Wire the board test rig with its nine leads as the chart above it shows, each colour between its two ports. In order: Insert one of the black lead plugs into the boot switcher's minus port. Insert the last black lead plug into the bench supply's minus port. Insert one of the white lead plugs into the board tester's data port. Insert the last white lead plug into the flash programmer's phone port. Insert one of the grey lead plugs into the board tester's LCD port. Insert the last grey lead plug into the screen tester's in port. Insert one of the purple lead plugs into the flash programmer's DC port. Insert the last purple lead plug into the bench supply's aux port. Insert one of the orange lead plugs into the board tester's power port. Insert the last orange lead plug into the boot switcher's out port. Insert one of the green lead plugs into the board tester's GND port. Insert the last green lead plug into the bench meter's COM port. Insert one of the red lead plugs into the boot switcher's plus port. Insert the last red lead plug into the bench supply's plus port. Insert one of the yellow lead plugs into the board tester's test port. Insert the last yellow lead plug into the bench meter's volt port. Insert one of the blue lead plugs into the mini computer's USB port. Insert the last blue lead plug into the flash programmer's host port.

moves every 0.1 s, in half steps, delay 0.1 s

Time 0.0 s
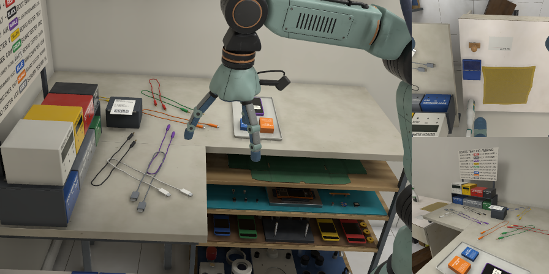C530 R518608441500600500453500412142t500418647i571541647m429541647e603564447

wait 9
Rt500501500i499500500m501500500
Rt500512500i490494500m510494500
hold
Rt500510499i491495499m509495499
Rt500507499i491495499m509495499
Rt500506500i490495500m510495500
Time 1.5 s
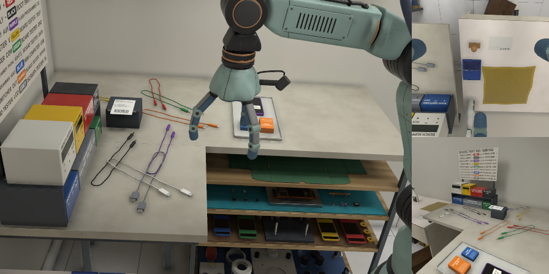C530 R518608441500600500453500412121t500431647i559534647m441534647e603564447

Rt500505500i490494500m510494500
Rt500506500i489494500m511494500
Rt500507500i490494500m510494500
Rt500508500i490494500m510494500
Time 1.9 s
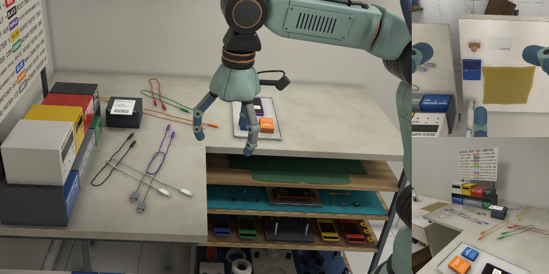C530 R518608441500600500453500412097t500439646i547527647m453527647e603564447

Rt500508500i490494496m510494496
Rt500509500i490494492m510494492
Rt500509500i488493487m512493487
Rt500510498i490494490m510494490
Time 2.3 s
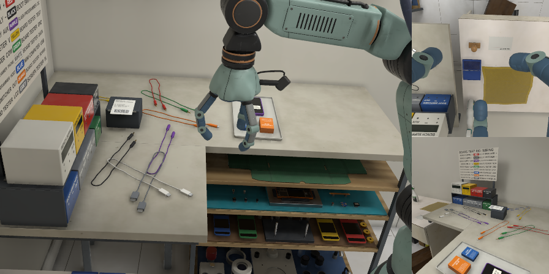C530 R518608441500600500453500412069t500449647i533519641m466519641e603564447

Rt500512493i490494494m510494494
Rt500512489i491495498m509495498
Rt500512489i490494499m510494499
Rt500510493i495497500m505497500
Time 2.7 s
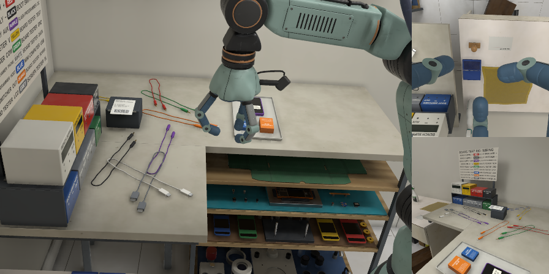C530 R518608441500600500453500412041t500465638i521512633m479512633e603564447

Rt500508497i496497500m504497500
Rt500506499
Rt500505500
Rt500504500
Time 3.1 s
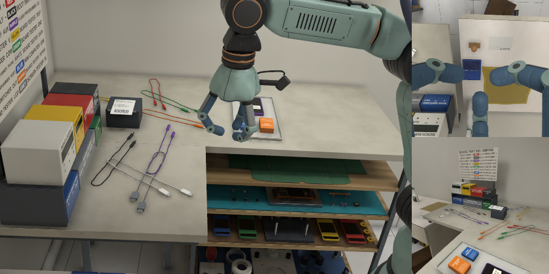C530 R518608441500600500453500412026t500475633i516509633m484509633e603564447

Rt500504499i497499499m503499499
Rt500508496i491495494m509495494
Rt500503499i496498498m504498498
Rt500506497i493496495m507496495
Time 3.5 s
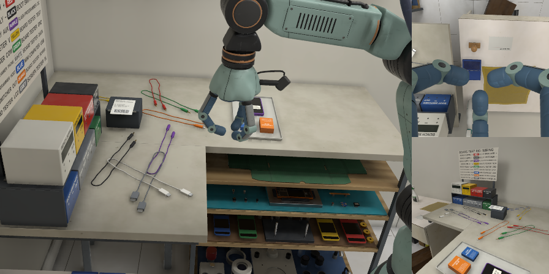C530 R518608441500600500453500412013t500482631i511506630m489506630e603564447

Rt500500502i505503503m495503503
hold
hold
hold
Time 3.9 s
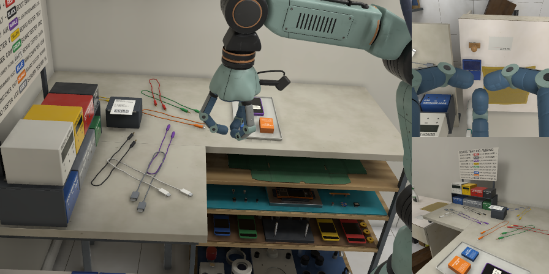C530 R518608441500600500453500412017t500483632i514508632m486508632e603564447

B505497502
B514492504
B523486507
B532481509
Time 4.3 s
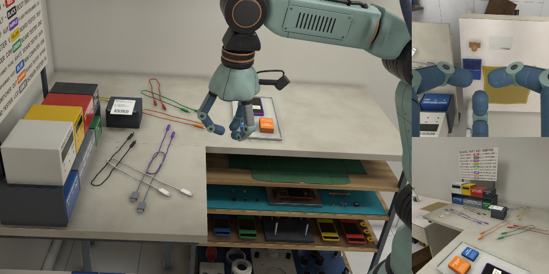C530 R517608444500600501454501411019t500482633i515509632m485509632e600564452

B539476511
B544473513
B550470515
B554468517
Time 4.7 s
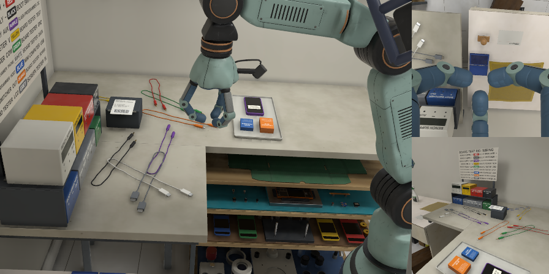C530 R506608458500600501457501410019t500482633i515509632m485509632e588564471

B556467517
B556467517
B556467517
B553468516
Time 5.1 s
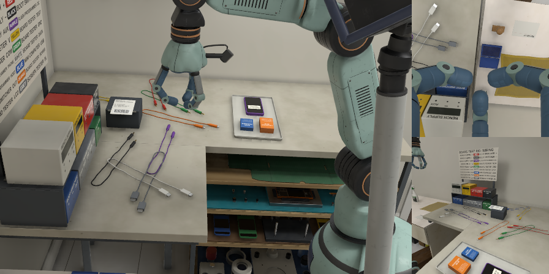C530 R490608476500600500462500408019t500482633i515509632m485509632e571564493

B551470515
B545473513
B540476512
B532481510
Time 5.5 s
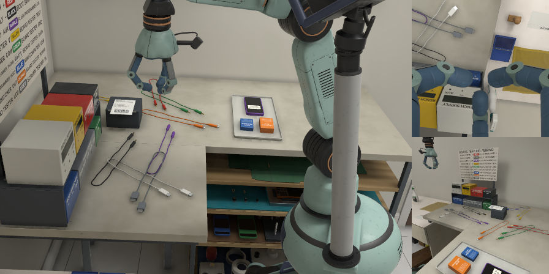C530 R475608492500600500466500406019t500482633i515509632m485509632e557564511

B524485508
B516490505
B507495502
hold
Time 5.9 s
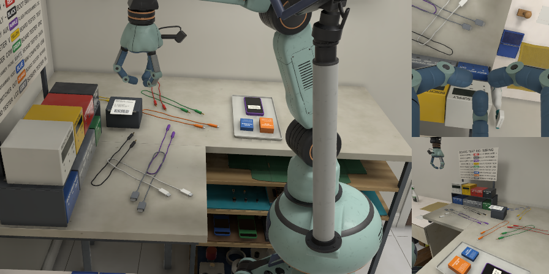C530 R468608499500600500468500405019t500482633i515509632m485509632e551564518

hold
hold
hold
hold
